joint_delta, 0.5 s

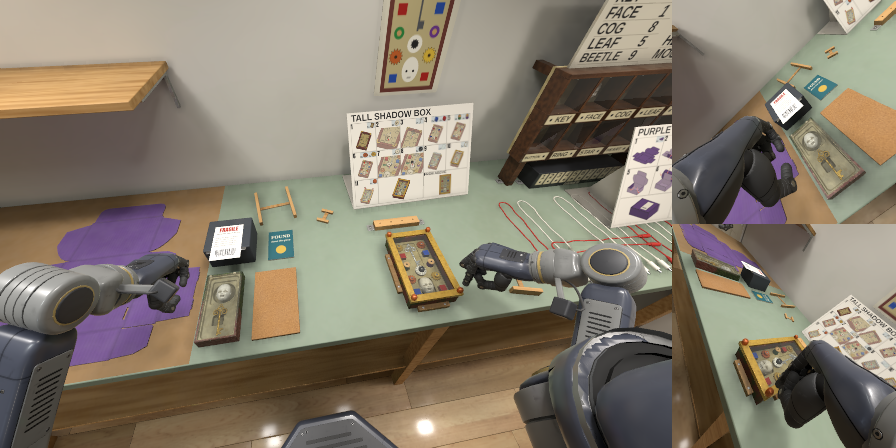R joints 99 30 -55 104 76 -99 -55, 362 -360 94, 12 19 -98, 77 61 21, 0, tips 21 44 81, 17 47 124, 7 44 75, -10 40 66, -22 39 60. L joints 76 42 -69 127 42 -95 15, 408 250 143, 0 0 -100, -99 15 0, 9, tips 18 -30 107, 18 -64 108, 7 -44 74, -10 -40 66, -22 -39 59. Torso joints 558. Base. Camera 111 -13 619, 67 -11 -73, -17 -99 0

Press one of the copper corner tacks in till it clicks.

R509480518433561492412500t500500500i499501500m500500500r500500500l500500500 L500500500500500500500501t500500500m500500500r500500500l500500500
